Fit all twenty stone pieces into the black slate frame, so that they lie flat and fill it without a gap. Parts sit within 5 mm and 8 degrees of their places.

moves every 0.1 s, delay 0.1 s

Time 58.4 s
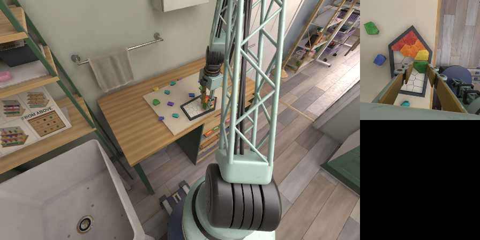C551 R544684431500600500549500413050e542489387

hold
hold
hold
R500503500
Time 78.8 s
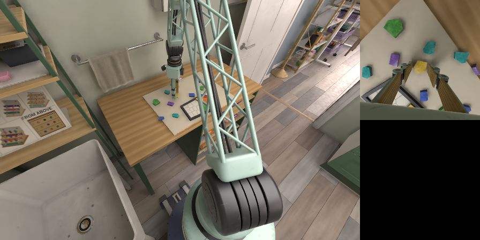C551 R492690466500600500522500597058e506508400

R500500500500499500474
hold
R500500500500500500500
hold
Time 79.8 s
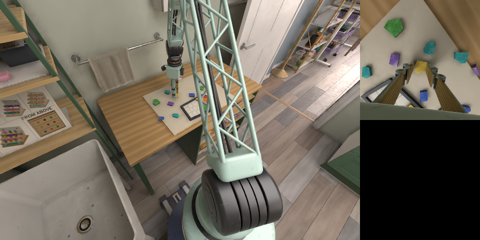C551 R492690466500600500522500598045e506508400

R517476492500497500500
R533482484500495500500
R548487476499493500500
R555490473499492500500
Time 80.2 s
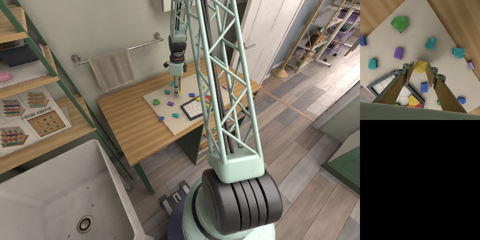C551 R497683463500600501519499598045e512501395

R558496471499491499500
R558500471498491499500
R553504473498491498500
R547505477498492498500
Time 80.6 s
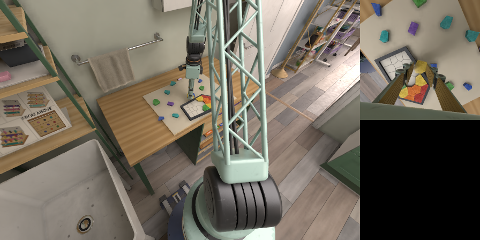C551 R522680451499600502506499600045e527493390

R536505482499494498500
R525506488499496498500
R512507493
R503507498
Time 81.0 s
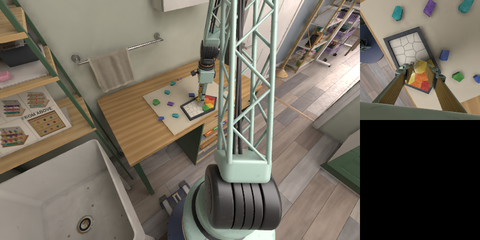C551 R538682443499600501497499600045e538492389

hold
hold
R500500501
hold
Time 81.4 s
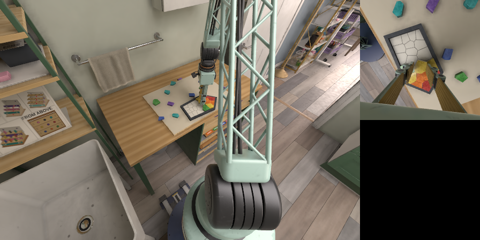C551 R539684442500600500496500600045e537493390

hold
hold
R499500500
R498501500
R499504500
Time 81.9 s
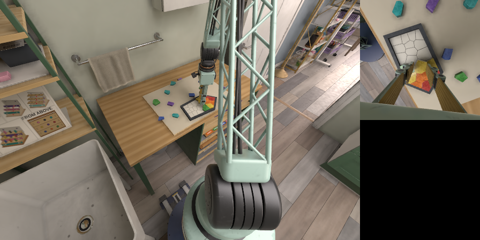C551 R539684442500600500496500600045e537493391

R500506500
R501506500
R501504500
R502502501
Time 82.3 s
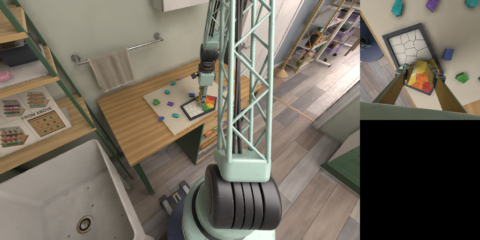C551 R539686442500600500496500600045e537494392

R502502501
hold
hold
hold
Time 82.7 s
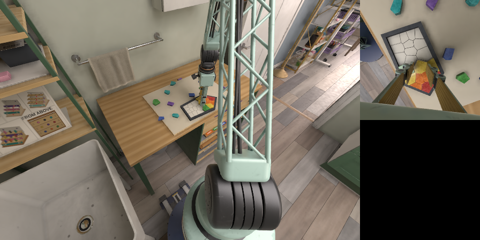C551 R539687443500600500496500600045e538495392

R500500500500500500510
R500500500500500500506
hold
hold
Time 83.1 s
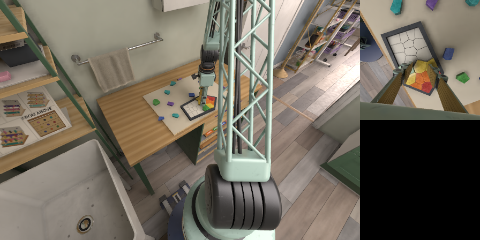C551 R539687443500600500496500600055e538495392

hold
hold
R500492500
R498485500500502500505
R488485500500513500500
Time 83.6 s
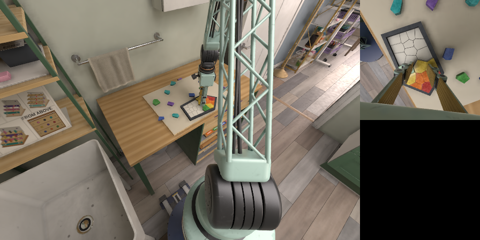C551 R539686442500600500496500600051e538494392

R475492501500526500500
R467497501500534500500
R466497501500536500500
R467497501500536501500
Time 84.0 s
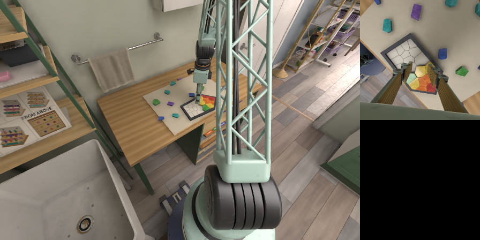C551 R531681443501600500528500596056e532491389

R466498501500536501500
R467499501500537501500
R466500501500537501500
R466500501500536501500
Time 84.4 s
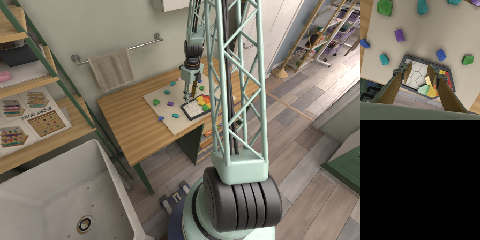C551 R518680443501600500568499574056e522491388

R466500501500536501500
R466501501500536501500
R466502501500536501500
R466502500500536501500
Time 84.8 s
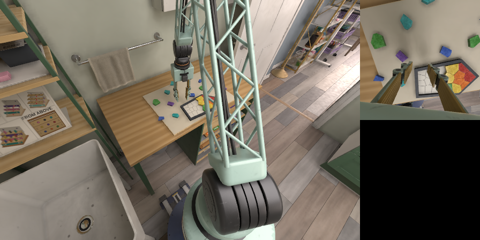C551 R502681444501600500597499522056e512492388

R466504501501537502500
R468506501501535502500
R474508501500528501500
R481508500500519501500
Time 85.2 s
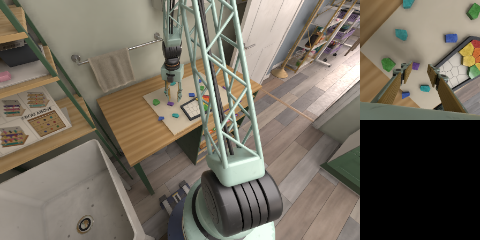C551 R490682444501600500597499476056e503495388

R491505500500510501500
hold
hold
R500500500
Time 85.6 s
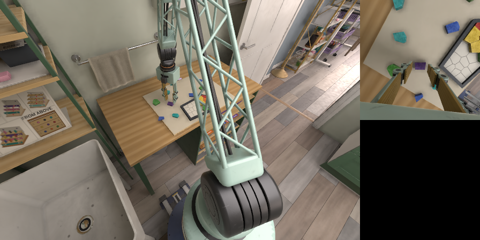C551 R484684444501600500588499453056e499497389

hold
hold
R500508500
R500515500500499500500
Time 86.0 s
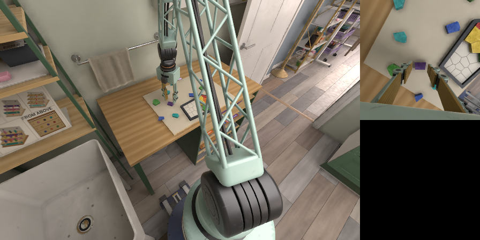C551 R484684444500600500588500453056e500497389

R500516500
R500510499
R500504500
hold
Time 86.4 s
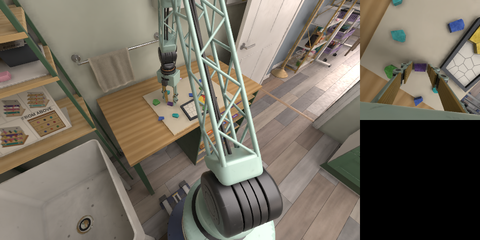C551 R484690444500600500589500454056e499501392

hold
R500500500500500500474
hold
hold
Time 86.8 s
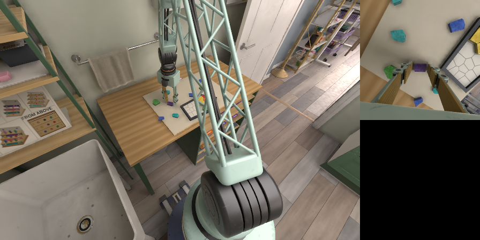C551 R484690444500600500589500454056e499501392

hold
hold
hold
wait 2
R500490500
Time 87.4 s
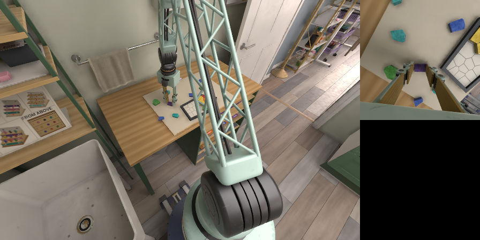C551 R484690444500600500589500454044e499501392

R501480499500498500500
R507477494500486500500
R514483489500474500500
R519489485500466500500
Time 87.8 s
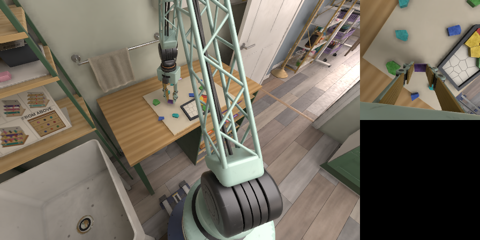C551 R485683443500600500594500467044e500496388

R520492484499463500500
R520495484499461500500
R521497483499461499500
R521498484500461499500
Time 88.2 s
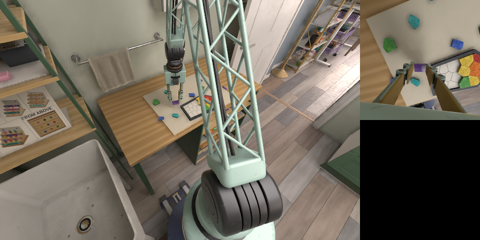C551 R494680436499600501598501520044e506490384

R521499484499460499500
R520500484499460499500
R521501484499461499500
R521501483500461499500
